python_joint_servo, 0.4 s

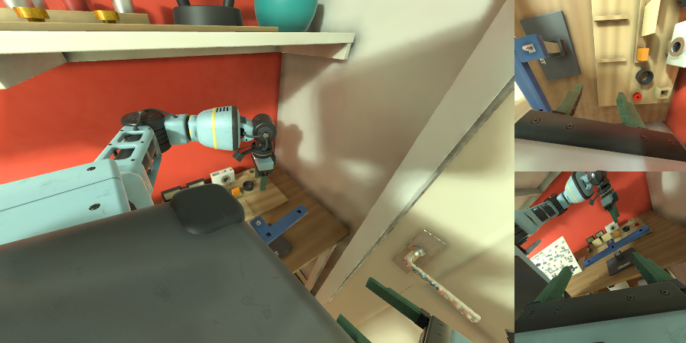R joints 100 48 -108 136 -5 -1 -84, 299 23 269, 0 98 -22, 94 -8 -33, 110. L joints 102 74 -90 107 -92 89 7, 420 429 191, -3 2 -100, 43 90 1, 62. Torso joints 483. Base. Head 51 39. Camera 112 67 617, 49 61 -63, 78 -63 0
right.servo_j([1.743, 0.829, -1.887, 2.370, -0.095, -0.019, -1.459])
right.gripper.move(0.110)
left.servo_j([1.778, 1.296, -1.571, 1.864, -1.611, 1.551, 0.130])
left.gripper.move(0.062)
torso.move(0.483)
base.move(0.000, 0.000, 0.000)
head.move(0.889, 0.676)

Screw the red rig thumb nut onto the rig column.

right.servo_j([1.744, 0.829, -1.887, 2.370, -0.094, -0.019, -1.458])
left.servo_j([1.704, 1.195, -1.563, 1.499, -1.614, 1.463, 0.362])
